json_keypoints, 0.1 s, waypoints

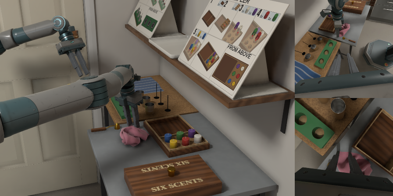R 677 255 19, 15 9 -98, 52 -85 0, 36. L 499 476 211, 29 -50 -82, -86 -50 0, 26. Base. Camera 324 -1124 751, 27 88 -39, 95 -30 -1
{"right": {"points": [658.8, 244.2, 136.9, 662.2, 279.0, 18.7, 691.5, 230.8, 18.8]}, "left": {"points": [464.0, 535.4, 309.1, 478.7, 464.1, 211.0, 518.3, 487.1, 210.9]}, "base": [0.0, 0.0, 0.000]}

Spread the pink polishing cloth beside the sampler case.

{"right": {"points": [658.9, 243.8, 131.7, 662.3, 278.7, 13.6, 691.6, 230.5, 13.6]}, "left": {"points": [463.7, 535.1, 309.2, 478.7, 463.9, 211.0, 518.2, 487.0, 211.0]}, "base": [-0.4, -0.4, 0.000]}
